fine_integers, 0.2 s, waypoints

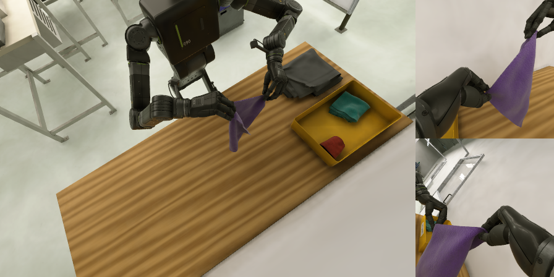R 506 -111 1228, 40 61 -68, 37 57 73, 0, tips 15 38 125, 20 50 126, 4 49 125, -12 46 122, -28 49 109. L 483 77 1101, 28 -62 -73, -89 13 -45, 0, tips 17 -39 125, 23 -52 126, 4 -47 125, -13 -47 121, -27 -49 110. Base. Camera 800 -305 1786, -41 12 -91, 54 83 -14
50619,-11071,122796,7722,25733,11265,0,1489,3788,12539,2012,5037,12555,428,4914,12494,-1210,4649,12178,-2793,4911,10926,48306,7721,110149,16678,-22355,10701,0,1670,-3854,12493,2289,-5176,12614,360,-4739,12472,-1291,-4698,12112,-2708,-4919,10956,0,0,0

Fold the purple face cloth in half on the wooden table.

50456,-11682,121396,9637,24660,10624,0,1806,6824,11189,1938,3349,11858,480,4209,12127,-1210,4644,12179,-2787,4907,10926,48712,9249,111649,17393,-23661,10995,0,1849,-6642,11238,1915,-3398,11836,451,-4170,12157,-1289,-4782,12111,-2745,-4960,10953,-44,43,7
